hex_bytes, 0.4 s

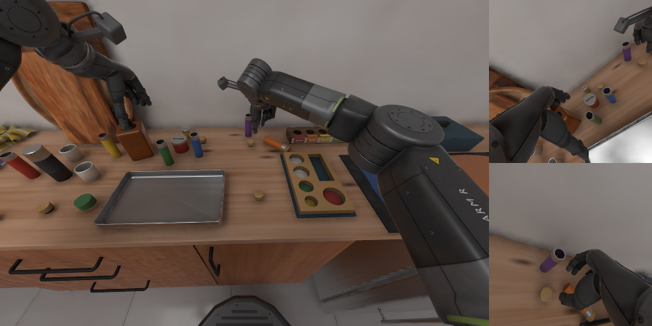R 52 333 532, 0 100 1, 38 -1 93, 44, tips 15 18 125, 24 76 125, 6 76 126, -10 40 66, -21 39 59. L -271 197 380, 0 100 0, 0 0 -100, 96, tips 15 12 123, 21 -106 124, 4 -106 125, -13 -107 122, -28 -104 102. Base. Head 0 37. Camera 411, 0 71 71, 100 0 0

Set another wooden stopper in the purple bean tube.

8597468537FC8019A78A6800800800800800800800800800800800800800800800800800800800800800000800800800800800800800800800800800800800800800800800800800800
